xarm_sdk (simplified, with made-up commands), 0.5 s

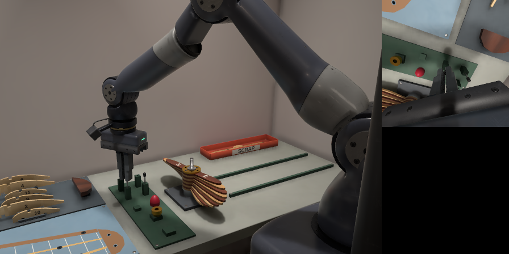R 547 262 76, 0 0 -100, 82 57 0, 6. Base. Camera -277 539 476, 83 -47 -30, -50 -87 0
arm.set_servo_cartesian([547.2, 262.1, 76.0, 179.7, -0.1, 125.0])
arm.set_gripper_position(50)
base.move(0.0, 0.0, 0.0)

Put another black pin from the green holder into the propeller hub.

arm.set_servo_cartesian([547.0, 262.4, 89.1, 179.9, 0.0, 125.0])
arm.set_gripper_position(30)
base.move(0.1, -0.1, 0.0)
